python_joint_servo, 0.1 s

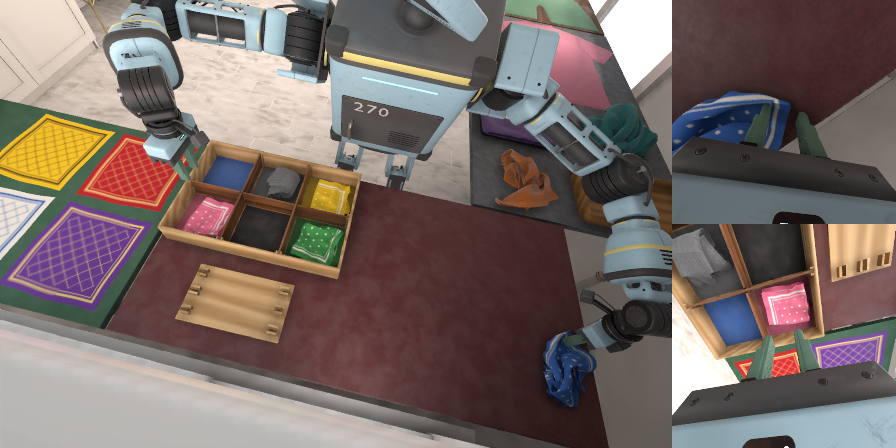R joints 145 81 -116 116 97 -93 -56, 398 -430 223, 1 1 -100, 100 -1 1, 29. L joints 78 65 -65 60 81 -77 27, 490 609 15, 1 0 -100, -56 83 0, 36. Torso joints 444. Base. Camera 788 -37 793, -51 -4 -86, -22 97 9
right.servo_j([2.528, 1.419, -2.028, 2.018, 1.697, -1.618, -0.975])
right.gripper.move(0.029)
left.servo_j([1.359, 1.134, -1.139, 1.047, 1.419, -1.336, 0.466])
left.gripper.move(0.036)
torso.move(0.444)
base.move(0.000, 0.000, 0.000)

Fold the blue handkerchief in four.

right.servo_j([2.528, 1.417, -2.028, 2.017, 1.697, -1.617, -0.974])
left.servo_j([1.354, 1.126, -1.139, 1.034, 1.418, -1.329, 0.461])
